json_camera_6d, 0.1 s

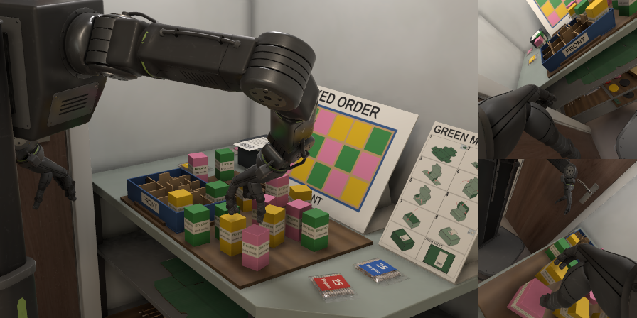R 16 111 1392, 0 94 33, -77 -21 60, 55, tips 13 5 105, 20 73 105, 5 74 105, -8 33 55, -17 33 50. L -436 100 1613, -5 96 26, -68 16 -72, 81, tips 13 10 103, 18 -89 104, 3 -90 105, -11 -90 102, -24 -88 86. Base. Camera 678, 0 -94 -33
{"right": {"position": [0.016, 0.111, 1.392], "rotation": [-0.642, 0.253, -0.724, -0.767, -0.215, 0.605], "gripper": 0.055, "thumb": [0.013, 0.005, 0.105], "index": [0.020, 0.073, 0.105], "middle": [0.005, 0.074, 0.105], "ring": [-0.008, 0.033, 0.055], "little": [-0.017, 0.033, 0.050]}, "left": {"position": [-0.436, 0.100, 1.613], "rotation": [0.736, 0.213, -0.642, -0.675, 0.164, -0.719], "gripper": 0.081, "thumb": [0.013, 0.010, 0.103], "index": [0.018, -0.089, 0.104], "middle": [0.003, -0.090, 0.105], "ring": [-0.011, -0.090, 0.102], "little": [-0.024, -0.088, 0.086]}, "base": [0.000, 0.000, 0.000]}

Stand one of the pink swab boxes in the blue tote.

{"right": {"position": [0.035, 0.124, 1.375], "rotation": [-0.614, 0.260, -0.745, -0.789, -0.207, 0.579], "gripper": 0.056, "thumb": [0.013, 0.005, 0.105], "index": [0.020, 0.073, 0.105], "middle": [0.005, 0.074, 0.105], "ring": [-0.008, 0.033, 0.055], "little": [-0.018, 0.033, 0.049]}, "left": {"position": [-0.436, 0.100, 1.613], "rotation": [0.736, 0.212, -0.643, -0.675, 0.164, -0.719], "gripper": 0.081, "thumb": [0.013, 0.010, 0.103], "index": [0.018, -0.089, 0.104], "middle": [0.003, -0.089, 0.105], "ring": [-0.011, -0.090, 0.102], "little": [-0.024, -0.088, 0.086]}, "base": [0.000, 0.000, 0.000]}
